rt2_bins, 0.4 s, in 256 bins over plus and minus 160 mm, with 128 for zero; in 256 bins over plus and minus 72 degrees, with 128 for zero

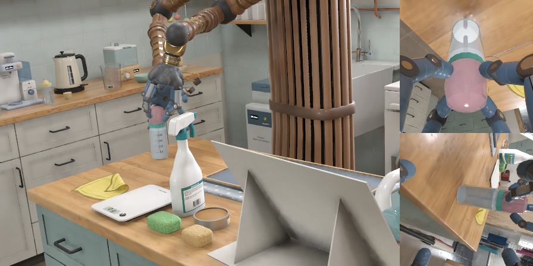R 480 -144 108, 41 81 -42, 77 -5 64, 170, tips 0 -95 179, 94 0 179, 0 95 179, -94 0 179. L 604 2 161, 32 -14 -94, -31 92 -25, 53, tips 0 36 178, 36 -1 178, 0 -36 178, -36 0 178. Camera 1559 1820 632, -51 -82 -26, -83 54 -9

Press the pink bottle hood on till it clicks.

0 128 128 128 128 128 128 33 128 128 128 128 128 128 128 128 128 128 128 128 128 128 127 128 128 128 205 128 128 128 128 128 127 128 128 128 128 128 128
